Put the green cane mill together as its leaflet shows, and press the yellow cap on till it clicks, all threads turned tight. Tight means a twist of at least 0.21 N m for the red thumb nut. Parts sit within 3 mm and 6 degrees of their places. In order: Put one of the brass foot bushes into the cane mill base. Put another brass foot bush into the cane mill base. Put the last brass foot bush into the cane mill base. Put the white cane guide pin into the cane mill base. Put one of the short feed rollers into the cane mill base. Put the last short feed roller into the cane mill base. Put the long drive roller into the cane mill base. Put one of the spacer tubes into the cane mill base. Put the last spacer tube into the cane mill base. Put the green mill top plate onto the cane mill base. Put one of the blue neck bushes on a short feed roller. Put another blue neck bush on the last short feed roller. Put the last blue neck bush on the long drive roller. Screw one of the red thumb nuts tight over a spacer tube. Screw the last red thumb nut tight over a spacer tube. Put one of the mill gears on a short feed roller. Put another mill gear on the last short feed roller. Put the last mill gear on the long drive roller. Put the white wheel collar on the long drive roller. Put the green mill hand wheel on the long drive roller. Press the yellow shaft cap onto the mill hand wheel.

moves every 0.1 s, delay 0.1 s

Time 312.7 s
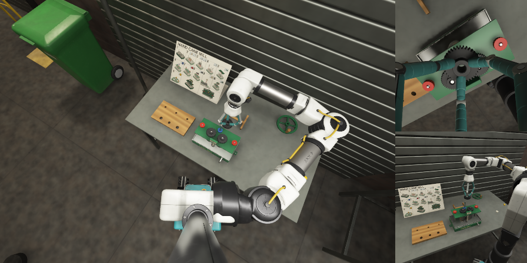C569 R537714352501600500492500400020t500483698i516509699m486508699e616649316

R491504499
hold
hold
hold
hold
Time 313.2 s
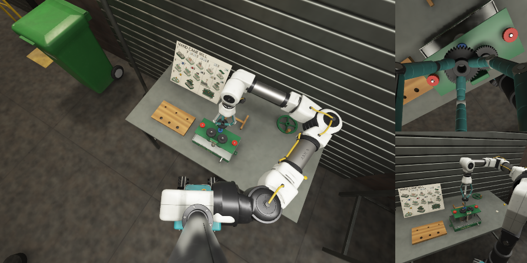C569 R532717353500600500492500400020t500483698i516509699m486508699e614650319

Rt500512496i477488490
R499499499
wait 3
R499503498500500499500
R499507497
R498511497
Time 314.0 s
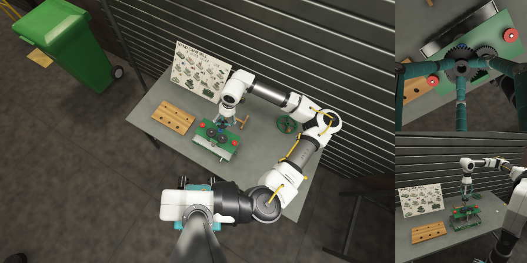C569 R532717353500600500492500400020t500483698i515509699m486508699e614650319

R498512497
R498511498
R499509498
hold
hold
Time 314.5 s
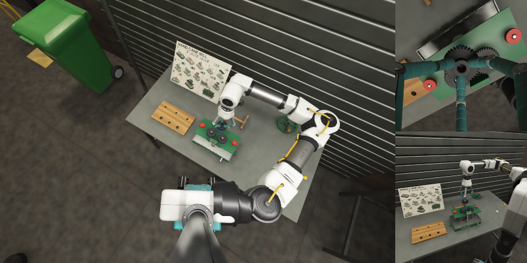C569 R532722352500600500492500400020t500483698i515509699m486507699e613653319

Rm521492492
hold
hold
R499503499
R499509499499500499500
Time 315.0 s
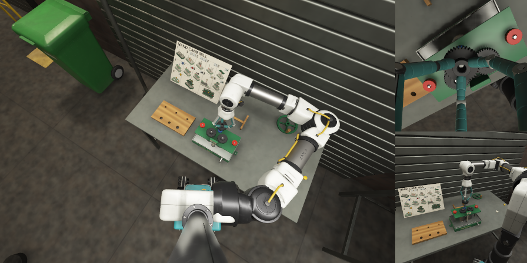C569 R532723352500600500492500400021t500483698i516509699m486508699e614653319

R499515499
R498519499e501506499
R498522499500500500500
R498524499
R499523499
